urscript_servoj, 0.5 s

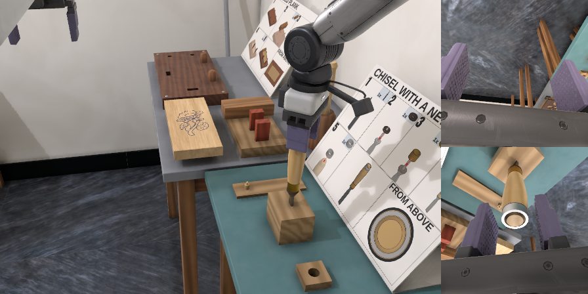R joints -16 87 -35 110 64 -45 -19, 256 -516 226, 0 0 -100, -77 64 0, 44. L joints 60 6 -75 95 61 -103 82, 443 -70 387, 0 0 -100, 0 -100 0, 94. Torso joints 625. Camera -376 -237 623, 83 -17 -53, -19 -98 0
servoj([-0.2716, 1.5193, -0.6134, 1.9176, 1.1195, -0.7811, -0.3257]) # right
rq_move(136) # right
servoj([1.0541, 0.1040, -1.3101, 1.6580, 1.0641, -1.7896, 1.4290]) # left
rq_move(0) # left
set_torso([0.625])

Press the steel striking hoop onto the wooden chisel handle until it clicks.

servoj([-0.1695, 1.5261, -0.5248, 2.0702, 1.1499, -0.9998, -0.2397]) # right
rq_move(0) # right
